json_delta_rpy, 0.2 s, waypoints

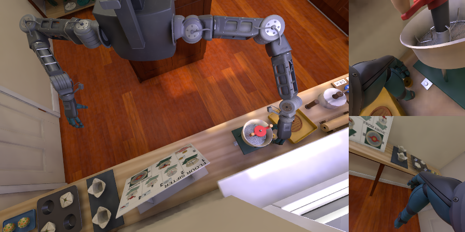R 370 -367 142, 0 0 -100, 100 0 0, 96, tips 15 -12 123, 21 106 124, 4 106 125, -13 107 122. L 430 709 16, -1 -1 -100, -99 -10 1, 47, tips 15 -15 125, 24 -78 126, 7 -76 126, -10 -41 66. Base. Camera 665 244 943, -35 -10 -93, -4 99 -9

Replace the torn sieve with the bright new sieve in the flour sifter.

{"right": {"position": {"x": 0.3, "y": 0.1, "z": 0.2}}, "left": {"position": {"x": -0.2, "y": -0.2, "z": 0.0}, "grip": 0.40, "thumb": {"thumb_x": 0.0, "thumb_y": -4.0, "thumb_z": 0.0}, "index": {"index_x": 0.0, "index_y": 5.9, "index_z": 0.0}, "middle": {"middle_x": 0.0, "middle_y": 5.9, "middle_z": 0.0}, "ring": {"ring_x": 0.0, "ring_y": 0.0, "ring_z": 0.1}}, "base": {"forward": -0.1, "left": -0.1, "turn_left": 0.0}}
